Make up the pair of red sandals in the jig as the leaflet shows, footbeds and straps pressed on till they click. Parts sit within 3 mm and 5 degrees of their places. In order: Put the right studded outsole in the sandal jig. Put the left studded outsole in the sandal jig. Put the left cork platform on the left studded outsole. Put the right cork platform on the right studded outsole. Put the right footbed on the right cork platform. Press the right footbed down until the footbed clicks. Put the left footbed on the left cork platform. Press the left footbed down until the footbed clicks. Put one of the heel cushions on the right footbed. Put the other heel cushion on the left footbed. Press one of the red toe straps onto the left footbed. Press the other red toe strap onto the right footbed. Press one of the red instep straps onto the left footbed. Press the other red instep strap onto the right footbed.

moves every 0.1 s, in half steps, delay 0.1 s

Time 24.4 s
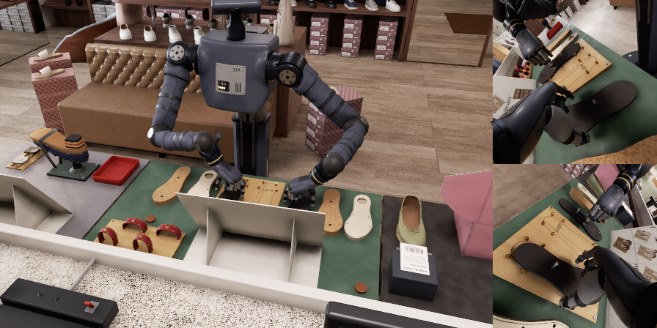C533 R480735566490599500595510471056t515498625i515595626m507543574r490540566l479539560e410709625 L542740555499600500596501472054t515500624i515406625m506457575r490460566l479461559e601695613

R500500500
R500504500
R500508500
R500510500
R500510500
R500510500
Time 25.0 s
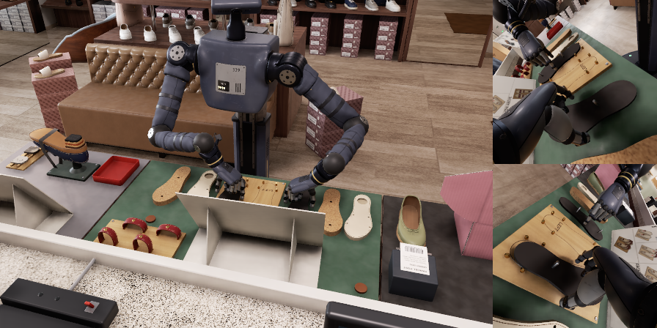C533 R480737566490599500595510471056t515498625i515595626m507543574r490540566l479539560e410709625 L542740555499600500596501472054t515500624i515406625m506457575r490460566l479461559e601695613

R498510500
R498510500500500502500
R500510502
R502510500
R500510500
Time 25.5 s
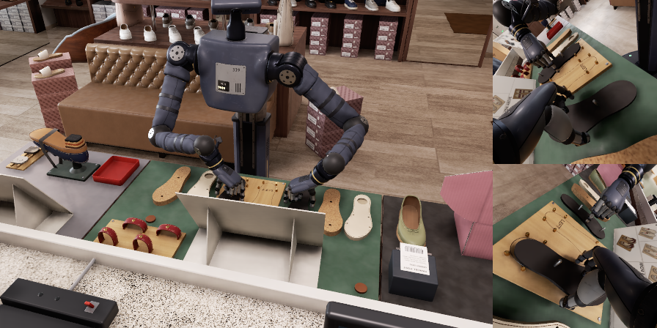C533 R480740566489599500595510471055t515498625i515594626m507543574r490540566l479539560e410710626 L542740555499600500596501472054t515500624i515406625m506457575r490460566l479461559e601695613

R500500500i500501499
Ri500502499
hold
hold
hold
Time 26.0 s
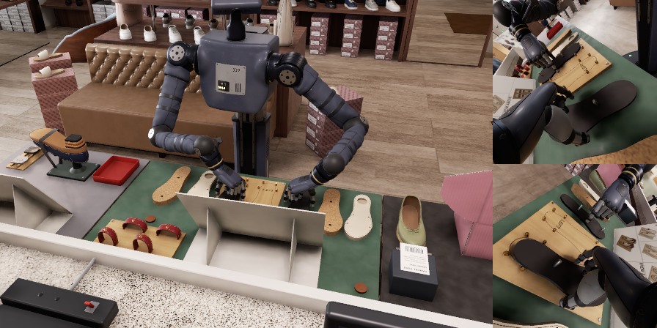C533 R480740566489599500595511471056t515498625i515595625m507543574r490540566l479539560e410710626 L542740555499600500596502472054t515500624i515406625m506457575r490460566l479461559e601695613

hold
hold
R498502500
R498504502502500500500
R498506502
R498508500i500499501
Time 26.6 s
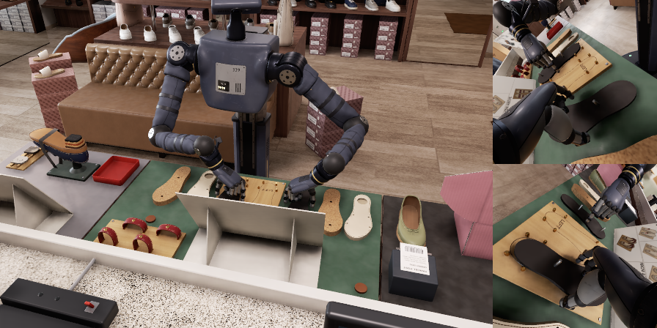C533 R480740566489599501595511471056t515498625i515596625m507543574r490540566l479539560e410710626 L542740555499600500596501472054t515500624i515406625m506457575r490460566l479461559e601695613

hold
R498510502
Ri500499500
R500500498500500500500
R500500498502500502500
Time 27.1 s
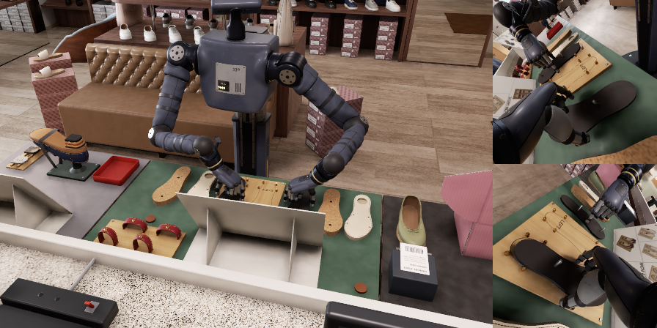C533 R480740566491600501595509471056t515498625i515595626m507543574r490540566l479539560e410710626 L542740555499600500596501472054t515500624i515406625m506457575r490460566l479461559e601695613

R500500500
R500500502500500502500
hold
hold
Rt500503500i501496500
R500502500500500502500
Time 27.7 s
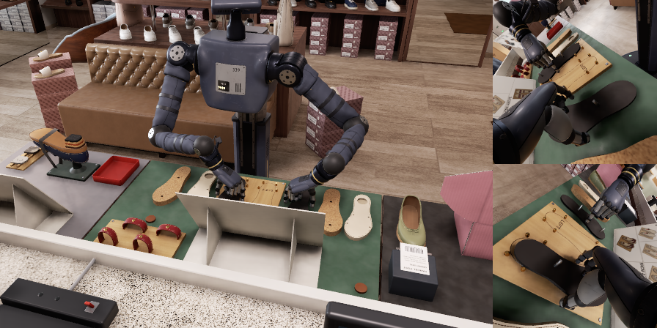C533 R480740566490599501595510471056t515499625i515595625m507543574r490540566l479539560e410710626 L542740555499600500596501472054t515500624i515406625m506457575r490460566l479461559e601695613

Rt500503500i500495500
Rt500503500i500495500
Rt500503499i500494500
Rt500503499i500494500
Rt500504500i500494500
Rt499506500i500499500
hold
Rt500505500i501492500l500500499
